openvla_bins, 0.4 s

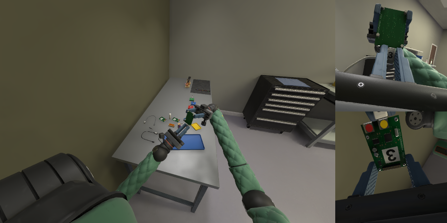R 133 12 618, -79 10 -60, 57 47 -68, 49. L 106 88 640, 72 -68 12, 58 49 -65, 14. Camera 785, 0 -81 -59

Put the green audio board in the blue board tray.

128 128 128 128 128 128 91 127 135 132 128 128 128 0
